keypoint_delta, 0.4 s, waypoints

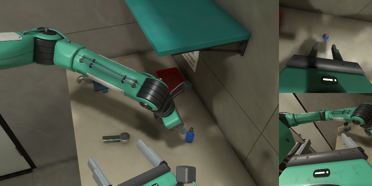R -48 442 253, -58 7 81, 78 33 54, 110. L 129 657 489, 48 87 14, 26 2 -97, 45. Base. Camera 773, -1 72 70, 100 1 0

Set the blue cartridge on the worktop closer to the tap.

R500500500500500499500500500 L524513503501499499502499500
